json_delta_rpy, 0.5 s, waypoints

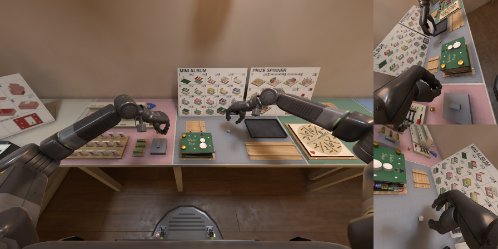R 557 -255 103, 0 0 -100, 64 77 0, 30, tips 15 25 124, 23 69 125, 6 69 125, -10 41 66, -22 39 60. L 464 116 115, 0 0 -100, -50 87 0, 0, tips 15 -42 124, 24 -51 125, 6 -50 125, -10 -41 60, -22 -41 55. Base. Head 0 47. Camera 86 0 600, 66 0 -75, 0 -100 0

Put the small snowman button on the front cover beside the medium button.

{"right": {"position": {"x": -1.5, "y": 1.2, "z": -89.6}, "rotation": {"roll": 0.0, "pitch": 0.1, "yaw": 0.0}, "thumb": {"thumb_x": 0.0, "thumb_y": 0.1, "thumb_z": 0.0}, "index": {"index_x": 0.3, "index_y": 0.1, "index_z": 0.6}, "middle": {"middle_x": 0.0, "middle_y": -0.3, "middle_z": 0.5}, "ring": {"ring_x": 0.0, "ring_y": 0.0, "ring_z": 0.2}, "little": {"little_x": 0.2, "little_y": 0.0, "little_z": 0.0}}, "left": {"position": {"x": 0.0, "y": 0.0, "z": -0.1}, "thumb": {"thumb_x": 0.1, "thumb_y": -3.3, "thumb_z": -1.2}, "index": {"index_x": -0.4, "index_y": 1.8, "index_z": -0.8}, "middle": {"middle_x": -0.1, "middle_y": 2.0, "middle_z": -1.0}, "ring": {"ring_x": -0.2, "ring_y": -0.2, "ring_z": -0.3}, "little": {"little_x": 0.4, "little_y": 0.0, "little_z": 0.2}}, "base": {"forward": 0.0, "left": -0.1, "turn_left": 0.0}}
